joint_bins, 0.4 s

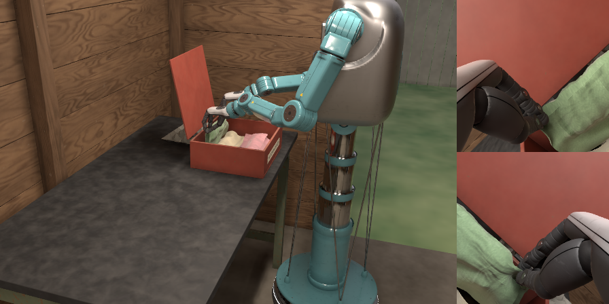R joints 17 16 -42 88 -22 -44 55, 523 -109 955, 39 3 -92, 92 7 39, 0, tips 17 37 123, 21 50 126, 5 44 121. L joints 19 15 -44 87 -24 -45 56, 524 94 955, 39 -3 -92, -92 9 -39, 0, tips 12 -44 122, 21 -43 123, 4 -48 126. Torso joints 499. Base. Camera -65 1771 1618, 27 -88 -39, -96 -29 1

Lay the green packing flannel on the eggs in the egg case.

112 128 130 134 109 133 137 0 128 128 128 128 128 128 128 128 128 112 129 130 135 111 132 137 0 128 128 128 128 128 128 128 128 128 128 128 128 128
